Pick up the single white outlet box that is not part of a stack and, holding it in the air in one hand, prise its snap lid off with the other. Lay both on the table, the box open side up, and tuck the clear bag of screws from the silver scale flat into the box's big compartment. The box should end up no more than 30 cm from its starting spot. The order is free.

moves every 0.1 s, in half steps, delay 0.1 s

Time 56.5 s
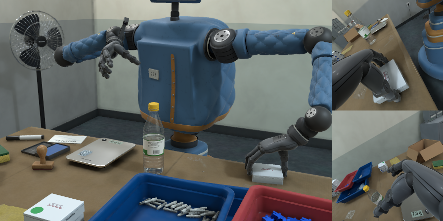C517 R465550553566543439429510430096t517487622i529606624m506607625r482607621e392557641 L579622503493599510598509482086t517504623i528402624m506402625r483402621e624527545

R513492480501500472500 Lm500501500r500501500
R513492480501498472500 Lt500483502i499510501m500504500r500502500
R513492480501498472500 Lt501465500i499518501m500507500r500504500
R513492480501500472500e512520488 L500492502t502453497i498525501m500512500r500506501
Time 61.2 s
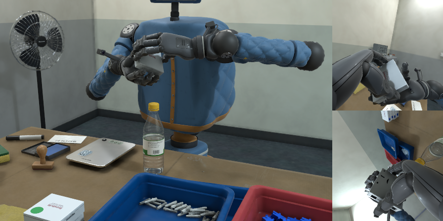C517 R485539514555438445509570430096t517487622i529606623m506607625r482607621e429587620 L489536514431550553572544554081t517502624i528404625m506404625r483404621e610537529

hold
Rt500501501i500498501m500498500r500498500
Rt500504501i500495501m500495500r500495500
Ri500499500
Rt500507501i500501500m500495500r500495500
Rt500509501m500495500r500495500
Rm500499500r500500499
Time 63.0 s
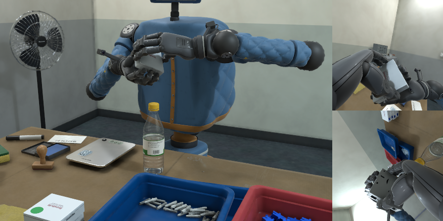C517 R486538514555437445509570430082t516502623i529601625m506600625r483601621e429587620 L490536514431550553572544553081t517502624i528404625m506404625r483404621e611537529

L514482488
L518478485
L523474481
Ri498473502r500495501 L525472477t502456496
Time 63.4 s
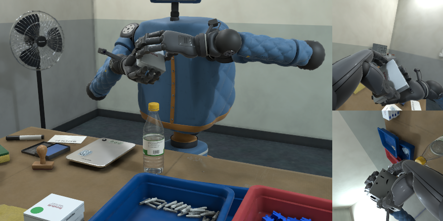C517 R487537514555437445510570429080t516504624i529601624m506601625r483601621e430586618 L492534513432550554573543553081t517502624i528404625m506404625r483404621e611536529

L525470475
L525472477
L512484494
L506490500
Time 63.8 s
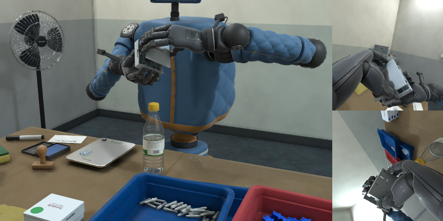C517 R485539514555437444509570430081t516503623i528600625m506600625r483601621e429587620 L496530508431550553572544554080t516501624i528404625m506404625r483403621e612535531

hold
hold
hold
hold
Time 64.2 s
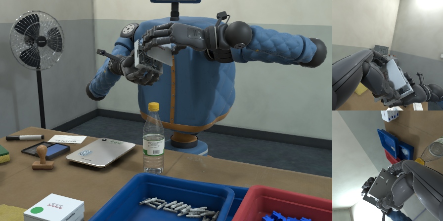C517 R485539514555438445509570430081t516503623i528600625m506600625r483601621e429587620 L496529508431550553572544554080t516501624i528404625m506404625r483403621e613535531

hold
hold
hold
L500498504
hold
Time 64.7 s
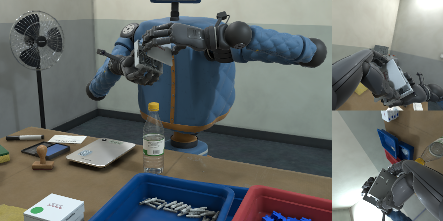C517 R485539514555438445509570430081t516503623i528600625m506600625r483601621e429587620 L496529508431550553572544554080t516501624i528404625m506404625r483403621e613535531

Lt504457496r500508501
hold
hold
L504496500
L510498498498500498500
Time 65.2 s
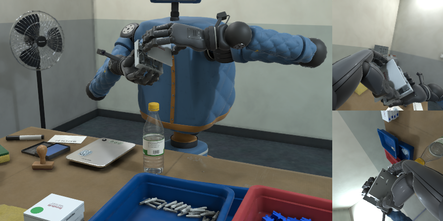C517 R485539514555438445509570430081t516503623i528600625m506600625r483601621e429587620 L496530508431550553572544554080t517501624i528404625m506404625r483403621e613535531

L522508497496498494500
L532524495494496488500
L540546497493494482500
L546564499489492476500
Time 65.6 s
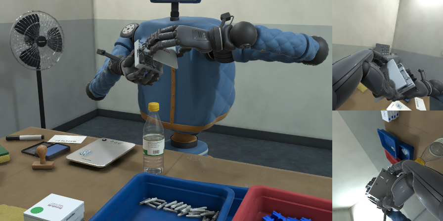C517 R485539514555438445509570430081t516503623i528600625m506600625r483601621e429587620 L502534506433556550574541554080t517501624i528404625m506404625r483403621e617532536

L552576500487492474500
L554582502487492472500
L556582504487490472500
L556580506487490474500
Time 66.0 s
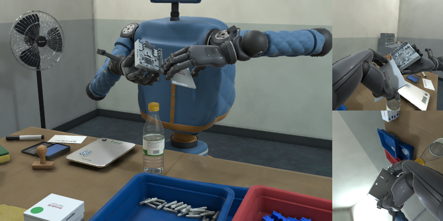C517 R485539514555438445509570430081t516503623i528600625m506600625r483601621e429587620 L514552505443572539577530556080t517501624i528404625m506404625r483403621e623525545

L558580506487490474500
L558582504489492474500
L558580504489492474500
L560580506489492474500
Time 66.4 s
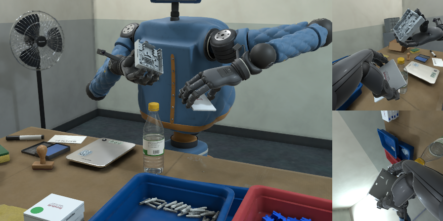C517 R485539514555438445509570430081t516503623i528600625m506600625r483601621e429587620 L527572505456585529578520559080t517501624i528404625m506404625r483403621e626519552

L562580508487492476500
L562580506487492476500
L562578506489492476500
L562578508491492476500t505457496r500507501
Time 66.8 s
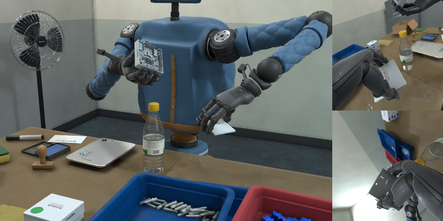C517 R485539514555438445509570430081t516503623i528600625m506600625r483601621e429587620 L541590506472594518577511563080t517501624i528404625m506404625r483403621e626513556

L562578508489492476500
L562576508489492478500
L554568508491492482500
L544560505492494484500
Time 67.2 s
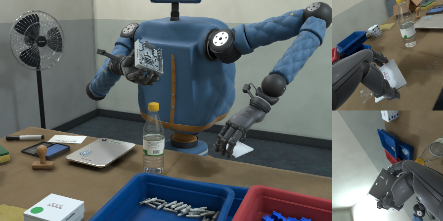C517 R485539514555438445509570430081t516503623i528600625m506600625r483601621e429587620 L555608507487599509574503567080t519501624i528404625m506404625r483404621e620506550

L530550505496496488500e459492449
L518540505498498494500t502457496e481514465
L510530504e489518474
L504522504e493518480
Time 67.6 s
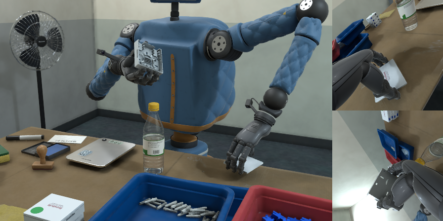C517 R485539514555438445509570430081t516503623i528600625m506600625r483601621e429587620 L561619507494600506573500569080t519501624i528404625m506404625r483404621e614506541

L500512502e496514488
L500506502e496510492
Lt501457496e498506496
L500498502
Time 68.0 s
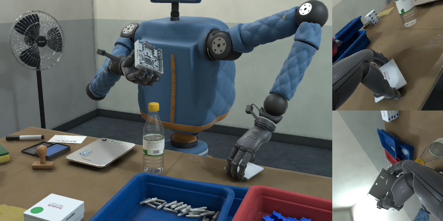C517 R485539514555438444509571430081t516503623i528600625m506600625r483601621e429587620 L561623507494600506573500569080t518501624i528404625m506404625r483404621e613508540

hold
hold
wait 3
L502496502
hold
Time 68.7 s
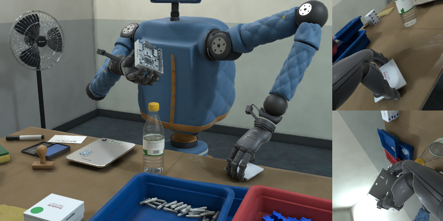C517 R485539514555438445509570430081t516503623i528600625m506600625r483601621e429587620 L561623507494600506573500569080t517501624i528404625m506404625r483403621e613508540

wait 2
L500498502t501478501i499513501m500506500r500503500
Lt500499500i500501500m500501500r500501500
Lt500501500i500499500m500499500r500499500
Lt500501500i500498500m500498500r500498500
Lt500501500i500498500m500497500r500497500
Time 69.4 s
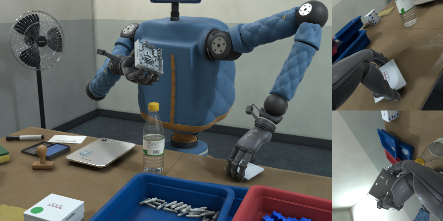C517 R485539514555438445509570430081t516503623i528600625m506600625r483601621e429587620 L561623507494600506573500569085t517504623i528403624m506403625r483403621e613508540

Li500498500m500497500r500497500
Lt500507499i501493499m500491500r499492500
Lt500508498i501493499m500489499
Lm500489499
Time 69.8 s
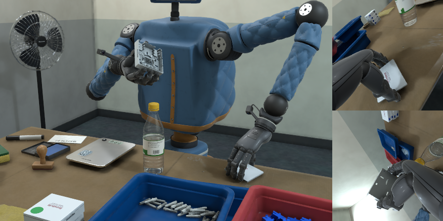C517 R485539514555438445509570430081t516503623i528600625m506600625r483601621e429587620 L561623507494600506573500569094t517508623i529397624m506397625r482396621e613508540

L500496502t500503499m500496500
Lm500501500
Lm500503500
hold
Lm500501500
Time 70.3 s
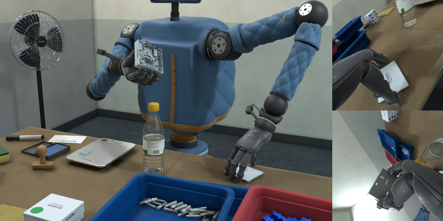C517 R485539514555438445509570430081t516503623i528600625m506600625r483601621e429587620 L561623507494600506573500569096t517513622i529394623m506393624r482393621e613508540

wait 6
L500496502
L500494502
L500486502
L500476504
L492462502500500502500
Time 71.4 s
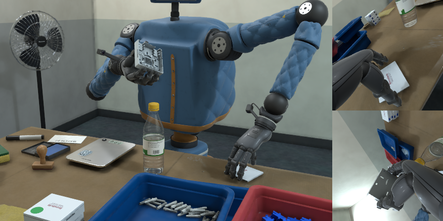C517 R485539514555438445509570430081t516503623i528600625m506600625r483601621e429587620 L561620507494600506573500569096t517513622i529394623m506393624r482393621e614506541

L482448501502502504500
L470438501506504508500
L458434501508506514500e550530552
Rt505545492i498475502r500496501 L448430498508508516500e543538539
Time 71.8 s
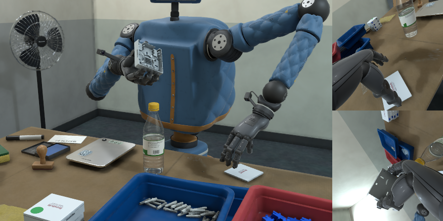C517 R485539514555438445509570430081t516503623i528600625m506600625r483601621e429587620 L555608506488599510574502567096t517513622i529394623m506393624r482393621e621506550

L440424498509508518500e529538523
L436422498511508520500e520536509
L436420498511508522500
L436420498511510522500
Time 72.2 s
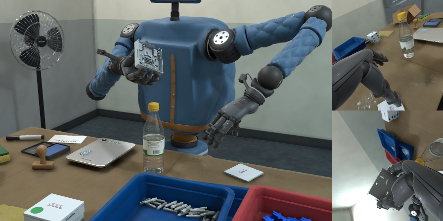C517 R485539514555438445509570430081t516503623i528600625m506600625r483601622e429587620 L541591506474595519578508562096t517513622i529394623m506393624r482393621e625513554

L438420498511510522500
L438420500511508522500
L438418500511508522500
L440418500511510522500
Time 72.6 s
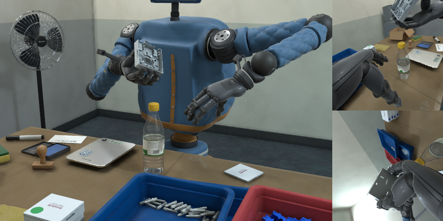C517 R485539514555438445509570430081t516503623i528600624m506600625r483601622e429587620 L526574506461587530580516558096t517513622i529394623m506393624r482393621e625519549

L440418500511510522500
L440418502513510524500
L442418502513510524500
L444418502513510524500
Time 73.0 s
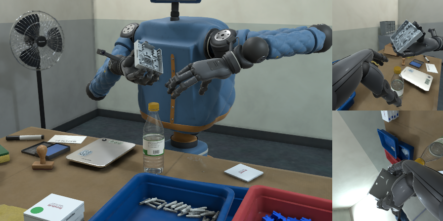C517 R485539514555438445509570430081t516503623i528600625m506600625r483601622e429587620 L513556506449576541581525553096t517513622i529394623m506393624r482393621e621527541

L444416504513510526500
L446420506513510526500
L448428508511510524500
L450442513511508520500
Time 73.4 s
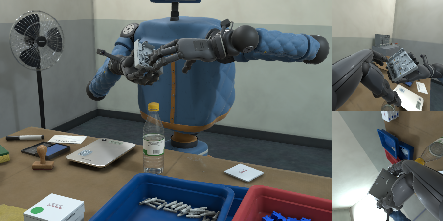C517 R485539514555438445509570430081t516503623i528600624m506600625r483601622e429587620 L501538507440561553579535550096t517513622i529394623m506393624r482393621e613535531

L455464519508506514500
L463486523504504510500
L469504525
L475514525
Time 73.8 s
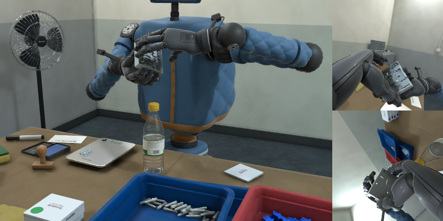C517 R485539514555438445509570430081t516503623i528600624m506600625r483601622e429587620 L492534511438554557578539548096t517513622i529394623m506393624r482393621e608539527

L481512519
L488508516
L492506512
L494502508
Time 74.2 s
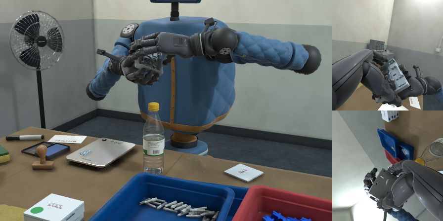C517 R485539514555438445509570430081t516503623i528600624m506600625r483601622e429587620 L489537514438554557578539549096t517513622i529394623m506393624r482393621e607540526

hold
L500498504
hold
hold
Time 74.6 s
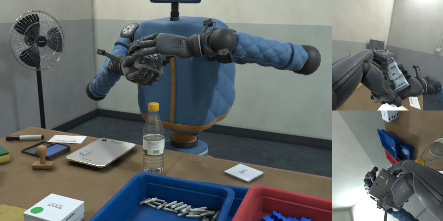C517 R485539514555438445509570430081t516503623i528600624m506600625r483601622e429587620 L488537514438554557578539549096t517513622i529394623m506393624r482393621e607540526

hold
hold
hold
hold
hold
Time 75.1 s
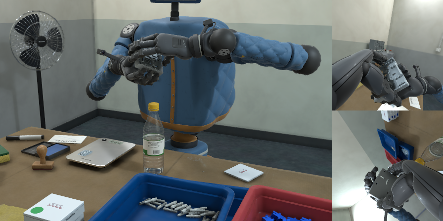C517 R485539514555438445509570430081t516503623i528600624m506600625r483601622e429587620 L488537514438554557578539549096t517513622i529394623m506393624r482393621e607540526

hold
hold
hold
Lt500490502i499508501m500505500r500504500
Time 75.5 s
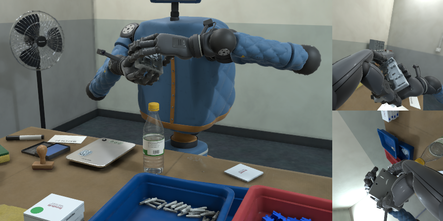C517 R485539514555438445509570430081t516503623i528600624m506600625r483601622e429587620 L488537514438554557578539549096t517513622i529394623m506393624r482393621e607540526

Lt500488502i499509501m500506500r500505500
Li499508501r500505500
Lt500494500i499506500m500506500r500505500
Lt500500501i500501500m500506500r500505500
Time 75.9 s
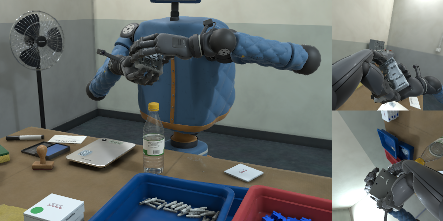C517 R485539514555438445509570430081t516503623i528600624m506600625r483601622e429587620 L488537514438554557578539549087t517504623i528402624m506398624r483398621e607540526

Lm500506500r500505500
Lm500506500r500505500
Lt501491501i500505501m500500501r501506500
Lt501483501i499510501m500502500r500502500
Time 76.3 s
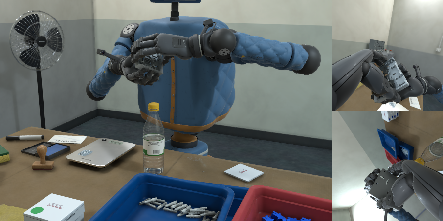C517 R485539514555438445509570430080t516503623i528600624m506600625r483601622e429587620 L488537514438554557578539549087t517507624i528402624m506403624r483403621e607540526

Lt501476501i499513501m500504500r500503501
Lm500506500r500504501
Lt500480501
Lr500503500
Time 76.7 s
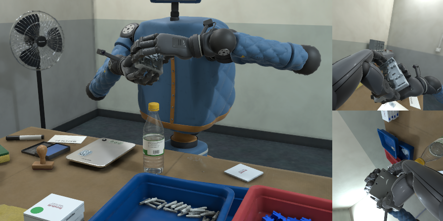C517 R485539514555437445509570430081t516503623i528600624m506600625r483601622e429587620 L488537514438554557578539549082t517502624i528404624m506403624r483403621e607540526

hold
hold
Rt502530498i499483502m500489500r500498500
Rt500507501i500496501m500498500r500499500
Rt500499500i500501500m500501500r500501500
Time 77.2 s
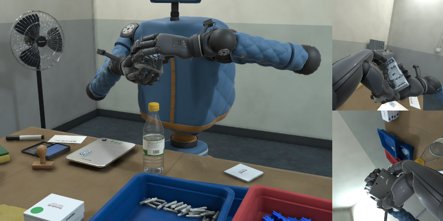C517 R485539514555438445509570430081t516502623i528600624m506600625r483601621e429587620 L488537514438554557578539549082t516502624i528404624m506403624r483403621e607540526

Rt500499500i500502500m500502500r500502500
Rt500499499i500502500m500502500r500503500
Rt500498499m500502500r500503500
Rt501496499i500504499m500504500
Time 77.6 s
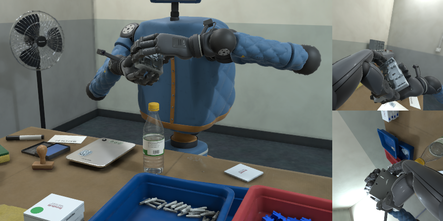C517 R485539514555437445509570430087t516500623i529604624m506603625r482604621e429587620 L488537514438554557578539549082t516502624i528404624m506403624r483403621e607540526

Rt501490499r500502500
Rt501485498
Rt500489499i500499500r500501500 Lr500504501
Rt500495500
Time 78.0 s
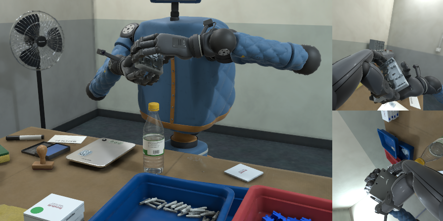C517 R485539514555438445509570430096t517488621i529607623m506607625r482606621e429587620 L488537514438554557578539549082t516502624i528404624m506403624r483403621e607540526

Rt500501501
hold
hold
hold
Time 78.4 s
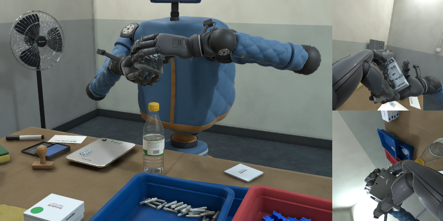C517 R485539514555438445509570430096t517486622i529606623m506607625r482607621e429587620 L488537514438554557578539549082t516502624i528404624m506403624r483403621e607540526

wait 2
L502496502
L502494500
Re494494498 L506492498t502481501r500503500
R500498504 L510492492
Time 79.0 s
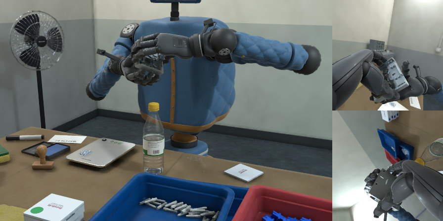C517 R485539514555438445509570430096t517487622i529606623m506607625r482607621e428587620 L489537513438554557578539549082t516502624i528404624m506403624r483403621e607540526

R496502508 L515496478498498496500
R492506512 L519506465494498490500
R488510516e502518516 L523520453488496484500
R483516520e505524522 L526536443485494478500
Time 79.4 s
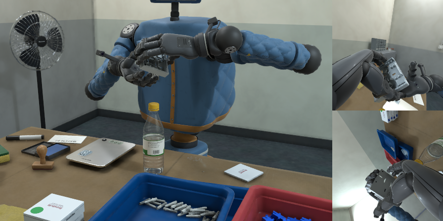C517 R484540516555438445509570430096t517487622i529606623m506607625r482607621e428589622 L493539505441560553580536549082t517503624i528404624m506403625r483403621e607539526

R481520523 L528552441483494473500
R479516525 L530564443481494473500
R477514527 L533572451481494473500
R473508531 L537578459481494471500
